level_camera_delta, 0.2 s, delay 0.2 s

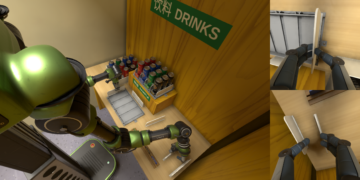R 327 897 226, 0 100 0, -33 0 94, 27, tips 0 -23 145, 12 22 147, -12 22 147. L -112 928 779, 11 98 -18, -52 22 83, 0, tips 0 5 143, 12 -9 146, -12 -8 146. Base. Camera 1010, 5 77 64, 100 -6 0

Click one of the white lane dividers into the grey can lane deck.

R500500500t500500500i500500500m500500500 L503500502t500465473i500533479m500532480 B500500500
